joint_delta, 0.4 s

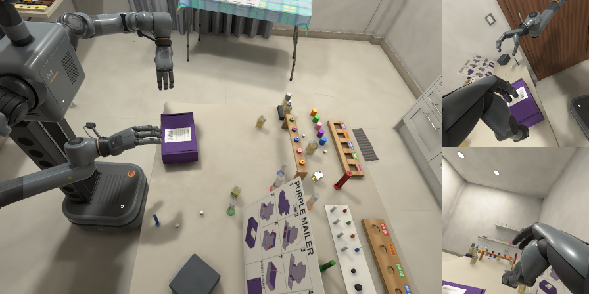R joints -33 70 2 138 -55 -17 136, 469 -204 251, 67 46 -59, 69 -7 72, 62, tips 16 7 124, 27 86 125, 6 86 125, -16 86 121. L joints 38 63 -20 129 98 -81 -10, 452 112 240, -8 -1 -100, -25 97 1, 63, tips 17 -7 123, 27 -86 125, 6 -86 125, -16 -87 121. Torso joints 653. Base. Camera 685 -748 941, 3 60 -80, 100 3 6

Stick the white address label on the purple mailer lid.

done
